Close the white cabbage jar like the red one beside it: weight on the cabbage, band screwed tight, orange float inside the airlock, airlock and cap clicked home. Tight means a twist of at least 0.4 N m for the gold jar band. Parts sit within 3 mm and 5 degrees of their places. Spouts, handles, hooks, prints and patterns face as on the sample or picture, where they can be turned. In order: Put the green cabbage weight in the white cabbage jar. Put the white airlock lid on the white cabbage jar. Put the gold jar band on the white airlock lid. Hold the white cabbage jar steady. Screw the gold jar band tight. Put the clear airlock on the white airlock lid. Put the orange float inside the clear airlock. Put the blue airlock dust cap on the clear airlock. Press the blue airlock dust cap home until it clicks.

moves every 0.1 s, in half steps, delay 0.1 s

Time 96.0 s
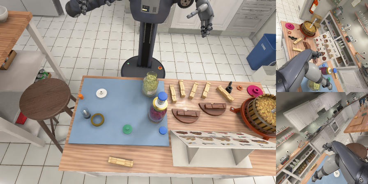C558 R454599425541530414410498456096t515488623i521606624m504606625r487607622l472604602e401642489 L572606408444529422420457541096t515512623i521394624m504394625r487393622l472396602e638569505

hold
B504500500
B516500500
B531500500
B544500500
B553500500
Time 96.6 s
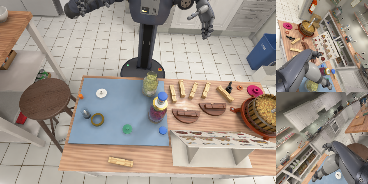C558 R453598418541530414410498456096t515488623i521606624m504606625r487607622l472604602e400642482 L571606400444528422420457542096t515512623i521394624m504394625r487393622l472396602e637569499

B557500500
B557500500
B552500500
B543500500
B530500500
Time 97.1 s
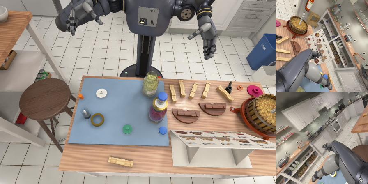C558 R449599386541530414410498456096t515488623i521606624m504606625r487607622l472604602e396642453 L567607369444529422420456541096t515512623i521394624m504394625r487393622l472396602e632569470

B515500500
hold
hold
hold
hold
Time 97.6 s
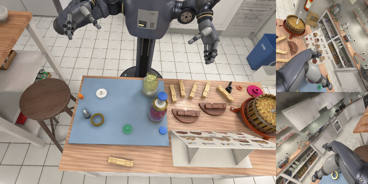C558 R448599382541530414410498456096t515488623i521606624m504606625r487607622l472604602e395642445 L566606365444528422420457542096t515512623i521394624m504394625r487393622l472396602e631569462

hold
hold
hold
hold
Lm500503500
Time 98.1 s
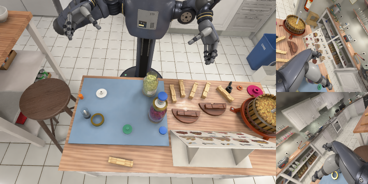C558 R448599381541530414410498456096t515488623i521606624m504606625r487607622l472604602e395642445 L566606364444529422420457542096t515512623i521394624m504394625r487393622l472396602e631569462

Li498500500m500520498r500513502l500503502
Li496500500m500547483r501546492l502524507
Li495500500m502556459r502561468l506556494
Lm502540454r502551450l507561465
Li498500500m502516466r501521456l504539454
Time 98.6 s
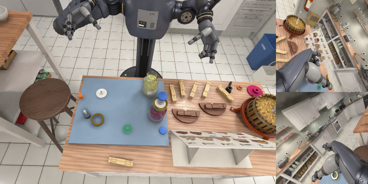C558 R448599381541530414410498456096t515488623i521606624m504606625r487607622l472604602e395642445 L566606364444529422420457541075t515512623i517395624m505449598r488449603l476438606e631569462

Lr501505475l502511464
Ll500500488
Lr501500496l501500497
Rm500497500 Lr500500498l501500498
Ri498500500m500480498r500487501l500497502
Ri496500500m501453483r500460494l502476507 Lr500500499
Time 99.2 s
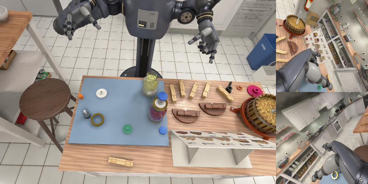C558 R448599381541530414410498456096t515488623i521606624m504606625r487607622l472604602e395642445 L566606364444529422420457541072t515512623i516395624m506456574r490460567l479462562e631569462

Ri495500500m502444459r502439468l506444494
Rm502460454r503448451l507439465 Ll500499499
Ri498500500m501484466r502475452l504461454
Rr501495473l502489464
Rl500500488
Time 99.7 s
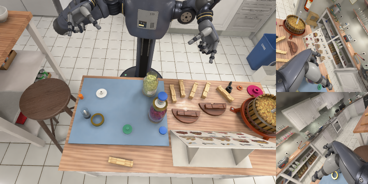C558 R448599381541530414410498456071t515488623i516604624m506544579r490540576l479538576e395642445 L566606364444529422420457541072t515512623i516395624m506456574r490460566l479461560e631569462

Rt500501500i499498500l501501494 Lt500498500i500501500
R500518500501498502500t500510501i499490501 L501504502510506517500t500490501i499509501
R497544499504494503500t500513501i500489501 L501508502524514542500t500487501i500511501
R496568497504490505500t500515501i500485501 L501510502530520559500t500485501i500516501
R496586497507488506500t500513500i500486500 L499514503528524564500t500486500i500514500
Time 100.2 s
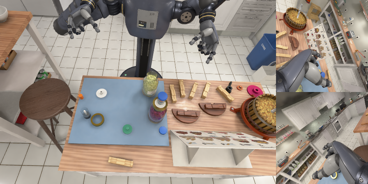C558 R447604381543531415411498454059t515496624i515596625m506544574r490540566l479539560e393645448 L565607364436526427429442541059t515504624i515403625m506456574r490460566l479461560e637575461

R495598498510486507500t500513500i500487500e472536592 L494520507526524565500t500487500i500513500
R492604497511482508500t500513500i500488500e472522606 L493526508526522565500t500486500i500513500
R492606497511480510500t500504500i500497500e475506607 L492532511527520567500t500492500
R492604497511480510500t500499500i500499500 L490538516525520568500t500495500i500505500m500500499r500500499l500500499
R494604496511478510500t500502500i500497500 L489542518525520568500t500499500i500503500m500501500r499500500
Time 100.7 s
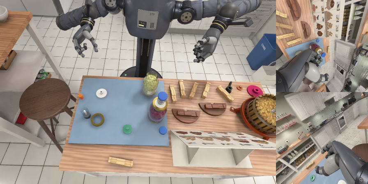C558 R446631381552542425419496441031t515514624i515578625m506544574r490540566l479539559e386653473 L563612367416495446487405530029t515484624i515423625m506456574r490460566l479461560e654607456

R496606495512478512500 L487542519528518569500t500498500i500504500m500501500r500500501
R493604494512478512500t500504500 L484540518529512568500t500497500m500500501r500500501
R491606495513478509500e495478533 L479536516531508567500t500499500i500501500e487622506
R492606497513478509500t500508499i500492499m501500498r500500498l500500499e499490518 L474534510535506565500t500492499i500508499m500499499r500500498
R494604496511480510500t499500500i500499500m501500500r500500499l500501500e502506508 L468534506538502562500t499500500i499500500m500499500r500500499l500500501
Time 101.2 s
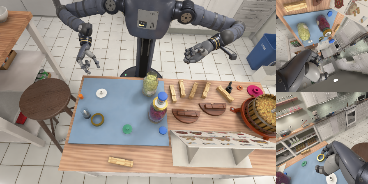C558 R445660380561555443434496425028t515516624i515576625m506544574r490540566l479539559e384648489 L560621372426454450551414503024t515481624i516428625m506457575r490460566l479461559e655645456

R496604495511482510500t500506499i500493499m500500499r500500499l500500499 L459530502542500558500t500493499i500506499m500500499l501500500
R496604495511482508500t500499500i500503500m500500501r500500501l500500501 L450528497548502555500t500501500i500497500m500500501r500500501l500500501
R497600495510484507500 L446526492552502551500
R501590493508486507500 L441526492556502549500
R504572494505490506500 L440524490559504545500
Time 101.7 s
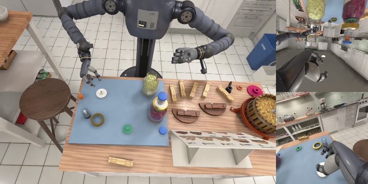C558 R444689379565565460448499414023t515520624i515573625m506544574r490540566l478539560e385654489 L549629371454447429588459474019t515477624i515430625m506456574r490460566l478461560e649662451

R506554495504496503500 L441520488560506543500
R505532497 L441520483562506539500
R504512498 L440520480565506536500
R500502500 L439522473566506533500
L437528470567504526500
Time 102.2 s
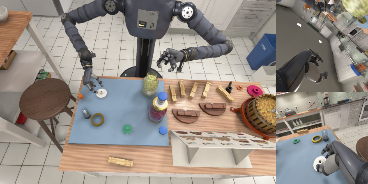C558 R445701378565568465452500412024t515519624i515574625m506544574r490540566l478539560e388661487 L533636366467480408592516464021t515478624i515428625m506456575r490460566l478461560e642663435

L436534462568502519500
L435538455568498514500
L438546447569492510500
L441552439570488507500
L444558431569480506500
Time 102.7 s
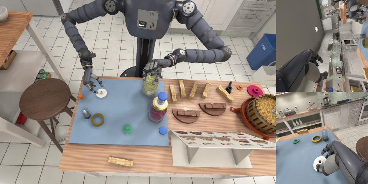C558 R445701378564568465452500412024t515519624i515574625m506544574r490540566l478539560e388661488 L516648354468534411586550488021t515478624i515428625m506456575r490460566l478461560e628657414

L447564428568474504500
L448568427566470505500
L449572429563464504500
L452576430559460503500
L455576433554456503500
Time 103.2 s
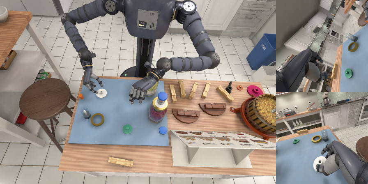C558 R445701378564568465452500412024t515519624i515574625m506544574r490540566l478539560e388661488 L501668336484580443579545541021t515478624i515428625m506456575r490460566l478461560e604655398

L462576436548454504500
L470576441543452502500
L481574449537454498500e401496495
L488568459532456498500e410490500
L495556471529464500500
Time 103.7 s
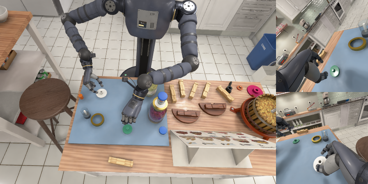C558 R445701378564568465452500412024t515519624i515574625m506544574r490540566l478539560e388661488 L492689321498598480552518584021t515478624i515428625m506456575r490460566l478461560e574656393

L499546483525472502500
L503530492517482503500
hold
L502504499
hold
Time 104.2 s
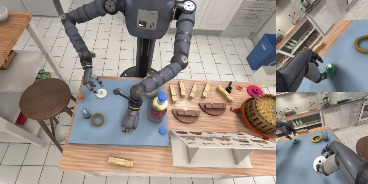C558 R445701378564568465452500412024t515519624i515574625m506544574r490540566l478539560e388661488 L491699318500600500532500595021t515478624i515428625m506456575r490460566l478461560e561654394

hold
hold
L502518499t500496500i500503500
L503536501502500499500
L501540502
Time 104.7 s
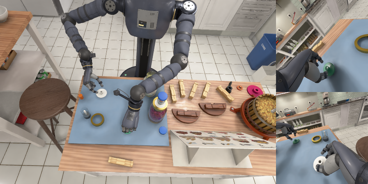C558 R445701378564568465452500412024t515519624i515574625m506544574r490540566l478539560e388661488 L492702318500600499532501595019t515477624i516430625m506456575r490460566l478461560e561655394

L498528501t500497500i500503500
L498514501t500497500
L500504500i500503500
Lt500497500i500503500
Lt500497500i500503500
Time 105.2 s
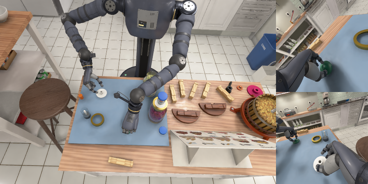C558 R445701378564568465452500412024t515519624i515574625m506544574r490540566l478539560e388661488 L491707318500600500532500595012t515472624i516433625m506456575r490460566l478461560e559657395

Li500503500
Lt500497500i500503500
Lt500497500i500503500
Li500503500
Lt500497500i500504500
Li500503499m500500499l501500499
Lt501491497i501509497m500500497r500500498l501500498
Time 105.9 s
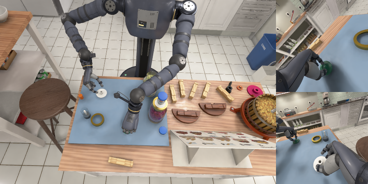C558 R445701378564568465452500412024t515519624i515574625m506544574r490540566l478539560e388661488 L491707318500600500532500595006t515468624i516438626m506456575r490460566l478461560e559657395

Lt501485495i502514495r500500497l501500497
Lt501484495i502515495m500500497
Lt501484495i502515495m500500497r500500497l501500497
Lm500500497r500500497
L500498500m500500497l501500498
L500482500m500500497r500500497l500500498
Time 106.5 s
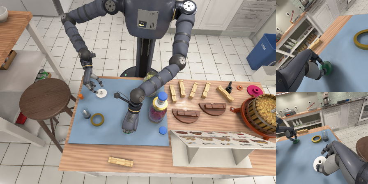C558 R445701378564568465452500412024t515519624i515574625m506544574r490540566l478539560e388661488 L492707318500600500532500595004t515466624i516439625m506456569r490460562l479461556e559657395

L499462503
L492440517m500500497r500499497l500500498
L485426534500502500500
L478424552500504500500m500500497r500499498l500499498e523482492
L477432568500506500500e523486492
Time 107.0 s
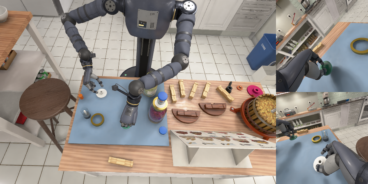C558 R445701378564568465452500412024t515519624i515574625m506544574r490540566l478539560e388661488 L489693323500600500533500595004t515466624i515439625m506456566r490460558l479461553e562654394

L486438579500506500500e528492494
L502440585502506499500m500499498r499499499l500499499e535496495
L518442586502506499500e544496495
L529444586502508499500
L537446584502508499500r500498499l500499499
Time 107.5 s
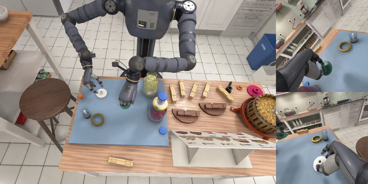C558 R445701378565568465452500412024t515519624i515574625m506544574r490540566l478539560e388661488 L489676345500600499538501593004t515466624i515439625m507455563r490459557l478459551e571652392

L541446583502506499500
L542448582502506499500
L542448582502508499500
L549448581502508499500e541480498
L555450576502506499500e556456496
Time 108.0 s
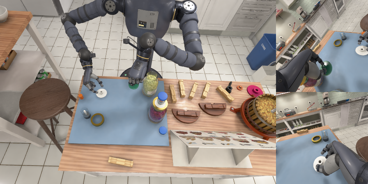C558 R445701378565568465452500412024t515519624i515574625m506544574r490540566l478539560e388661488 L500662367500600499544501590004t515466624i515439625m507455562r490457556l478458550e582651392

L567458568502506499500e575440500
L577470557502506499500e586442510
L582490539504506498500e596462521
L578510521e591486530
L553526509503502501500e564512528
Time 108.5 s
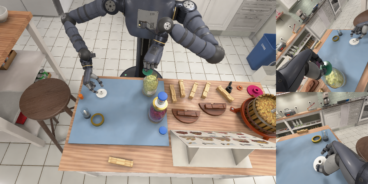C558 R445702378565568465452500412024t515519624i515574625m506544574r490540566l478539560e388661488 L520655382500600499549501587004t515466624i515439625m507455562r490457556l478458550e603639394

L524536504
L507526501502502499500
L502508499
hold
hold
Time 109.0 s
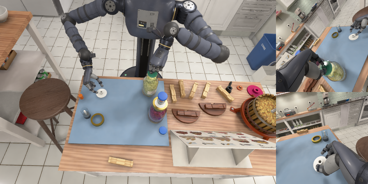C558 R445701378564568465452500412024t515519624i515574625m506544574r490540566l478539560e388661488 L525660383500600500550500587004t515466624i515439625m507455562r490457556l478458550e613642399

R505516496t500503500i500498500 L500508500
R507532492t500505500i500497500 L497516499
R508534494i500497500 L499522498
R505528497t500504500i500496500 L500526500
R504514500t500503500 L501532502
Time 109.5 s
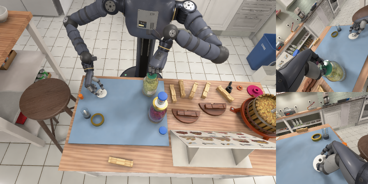C558 R447707377565568465452500412019t515524624i515572625m506544574r490540566l478539560e390665487 L525664383500600500550500587004t515466624i515439625m507455562r490457556l478458550e613644399

R503504501i500497500 L500530500
Rt500503500i500497500 L500526500
Ri500497500 L500520500
Rt500503500i500497500
Rt500503500i500497500 L501502502
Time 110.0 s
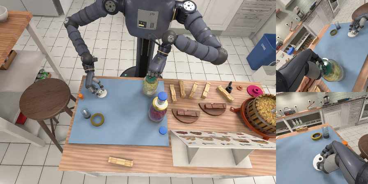C558 R447708377564568465452500412013t515527624i516567625m506544574r490540566l478539560e391667487 L525671383500600500550500587004t515466624i515439625m507455562r490457556l478458550e614648401

Rt500503500i500497500
Rt500503500i500497500 L500500500
Rt500503500i500496500 Lt501488496i502512496
Ri500498499 L500500500t500496499i501504499
Rt500508497i501492497m500500498r500500498l501500498 Lt500501500i500499500
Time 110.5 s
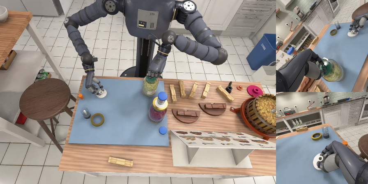C558 R447708377564568465452500412009t515530624i516564625m506544574r490540566l478539560e391667487 L525671383500600500550500587005t515466624i515439625m507455562r490457556l478458550e614648401

Rt501515495i502486495m500500497r500500497 Lt500502500i500498500
Rt501516495i502485496l501500497
Ri502486496m500500497r500500497l501500497
Rm500500497r500500497 L500498500t500501500m500500502r500501502l500501501
Rm500500497r500500497l501500498 L500488500t500502500m500501505r500502504l500501503
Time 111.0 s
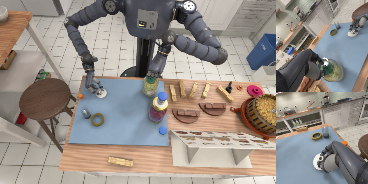C558 R447708377564568465452500412007t515532624i516563625m507544570r490540563l479539556e391667487 L525671383500600500550500587008t515468624i516437625m507455562r490457556l478458550e614648401

Rm500500497r500500497l500500498 L500476500i499499500m500503506r500503505l501502506
L500466500m500501504r500501506l500501504
Rm500500497r500501497l500500498 L500460500m500500502l500500502
L500472500m500500502r500500504l500500502
Rm500500497r500501498l500501498 Lm500500502r500500502
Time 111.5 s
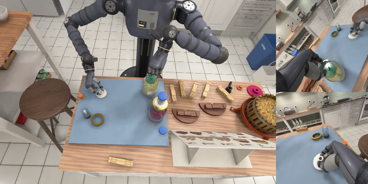C558 R447708377564568465452500412007t515532624i516563625m507544566r490540559l479539553e391667487 L525664383500600500550500587009t515470624i515436625m507457568r490459563l478460556e613645399

R500500500 Lm500500502r500500502
Lm500500502l501500502
R500496500m500501499r499501499l500501499 L504500500501498502500m500500502r500500501
R500482500 L524500495505496515500m500500502
R504462500500498500500 L547500491509492529500m499500502l500501501
R519438502500496500500r500502499l500501499 L561502489514488540500m499500502
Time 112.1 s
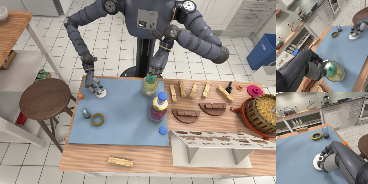C558 R447707377564568465452500412007t515532624i516563625m507545563r490541557l478541551e390666487 L526663382496600502548501588009t515470624i515436625m507457571r490459566l479460559e616645401

R532424503500494500500 L563504488517488547500m500500502e607514598
R545418501500490500500 L559504490518488549500m500499502
R556418502500488500500 L555508490517486547500
R563422504500486500500 L546522490517486547500
R566424505500484500500 L536534492516486548500
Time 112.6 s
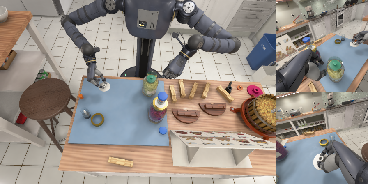C558 R456687378567568469458500409007t515532624i516563625m507545563r490543556l478542550e388661481 L541664380455588513536505593009t515470624i515436625m506457574r490459566l478461559e643648427

R568424504500482500500e512502439 L526544494516486550500
R570424503500482500500e514502432 L516552497516486550500
R574430503500482500500e523506425 L506558499516486548500
R579436503500482500500 L500560500517488545500
R583446503500482500500 L491552500512490534500
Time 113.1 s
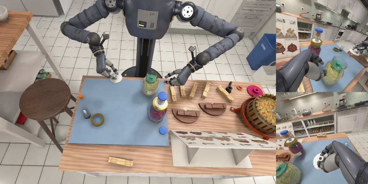C558 R476667379570568480473500404007t515532624i516563625m507545563r490543556l478542550e392663464 L546676379419557517522503597009t515470624i515436625m506456575r490459566l478461559e652646445

R590454504499482498500 L483538501507492519500
R595466504499484498500 L486520504
R597478505500484500500 L496506502501500502500
R600490506500484500500
R600500506500486500500
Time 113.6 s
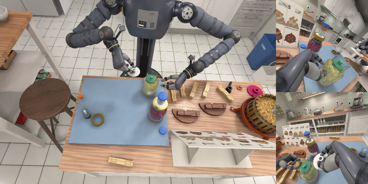C558 R501656381573568492489500401007t515532624i516563625m507545563r490543556l478542550e406666441 L543684380410541515517500599009t515470624i515436625m506456575r490459566l478461559e651652446

R591512506500490500500
R575520505500492500500e551512463
R548528504499494498500
R525532502499496498500
R509522500
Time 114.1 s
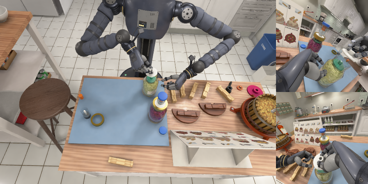C558 R523660383573568499499500400007t515532624i516563625m507545563r490543556l478542550e421670429 L543684379410541515517500599009t515470624i515436625m506456575r490459566l478461559e651652446

hold
hold
hold
R499506503
R499514503
R500516500
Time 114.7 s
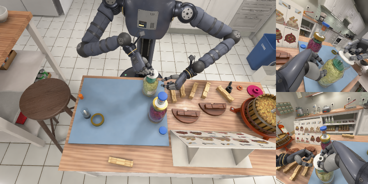C558 R524663383573568500500500400007t515532624i516563625m507545563r490543556l478542550e422672431 L543684379410541515517500599009t515470624i515436625m506456575r490459566l478461559e651652446

R500514500
R500510500
R500508500
hold
hold
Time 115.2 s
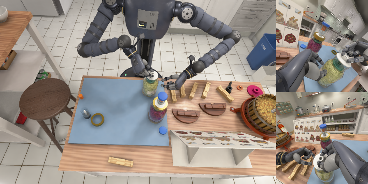C558 R524667383573568500500500400007t515532624i516563625m507545563r490543556l478542550e422674432 L543684379410541515517500599009t515470624i515436625m506456575r490459566l478461559e651652446

Rt501511497i502489497
Rt500504499i500496499
Rt500499500i500501500
Rt500498500i500502500
Rt500497500i500503500
Rt500496500i500504500
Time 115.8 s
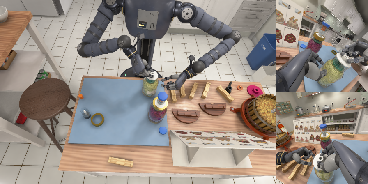C558 R524667383573568500500500400010t516530624i516565625m507545563r490543556l478542550e421674432 L543684379410541515517500599009t515470624i515436625m506456575r490459566l478461559e651652446

Rt500487500i500512500m500499505r500498504l500498504
Rt500480500i500520500m500498507r500499503l500499503
Rt500474500i500525500m500498508r500498507l501498506
Rt500475501i500525500m499500506r500500504l501499502
Rt500482500r500500504l501498503
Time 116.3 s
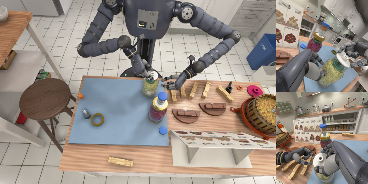C558 R524667383573568500500500400039t515510624i515585625m507543570r490542560l478540554e421674432 L543684379410541515517500599009t515470624i515436625m506456575r490459566l478461559e651652446

Ri500507499m500501502r500500502l501499503
R498496501t500497499r500500502
R488478499m500500501r500500502
R477464493501500502500r500500502
R454470477499498507500r500499501l500501501
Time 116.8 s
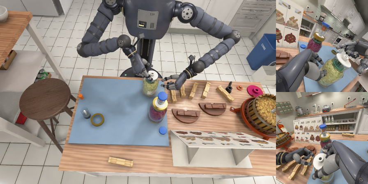C558 R523665383574568499500500400065t515492624i515601625m506544574r490541565l479538559e421673432 L543684379410541515517500599009t515470624i515436625m506456575r490459566l478461559e651652446

R432488459499496512500r500499501
R421510449499496516500
R422526446497494521500
R426534446496494524500
R426538446497494526500 L500500500
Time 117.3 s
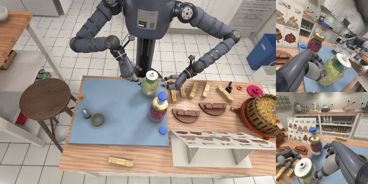C558 R505664372564577501503498400065t515492624i515601625m506544574r490540566l479539559e412665434 L543684379410541515517500599009t515470624i515436625m506456575r490459566l478461559e651652446

R428540445497492528500
R428540445497492528500
R429540447497492528500e492478497
R429540447496492529500e494480496
R428538445496492530500e498482492
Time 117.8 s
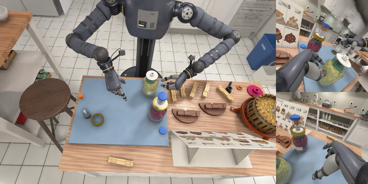C558 R485675357543590503511498401065t515492624i515601625m506544574r490540566l479539560e408659435 L543684379410541515517500599009t515470624i515436625m506456575r490459566l478461559e651652446

R429540447496492530500
R429540447496494529500
R429542447495494527500
R429544447496494524500
R433546450498494523500
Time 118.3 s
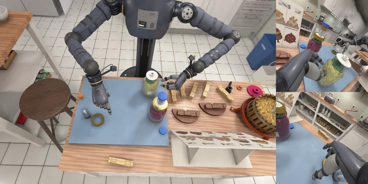C558 R464687342517598502519498402065t515492624i515601625m506544574r490540566l479539560e409656432 L543684379410541515517500599009t515470624i515436625m506456575r490459566l478461559e651652446

R440548455497494521500
R450546464496496515500
R468544478498498510500
R484540490498498505500
R496524495
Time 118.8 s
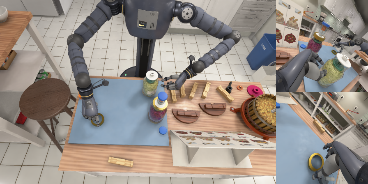C558 R449700331501600500524500403065t515492624i515601625m506544574r490540566l479539560e413657429 L543684379410541515517500599009t515470624i515436625m506456575r490459566l478461559e651652446

hold
hold
hold
R498516501t500506500i500492500
R498534501
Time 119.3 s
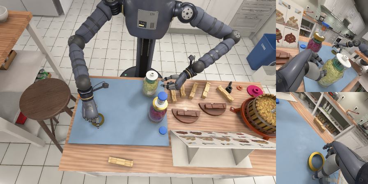C558 R448703331501600499525499403065t515492624i515601625m506544574r490540566l479539560e414658429 L543684379410541515517500599009t515470624i515436625m506456575r490459566l478461559e651652446

R500536500t500506500i500493500
R502526499t500505500i500493500
R501514502t500506500i500493500
Rt500506500i500493500
R500500500t500502500i500497500
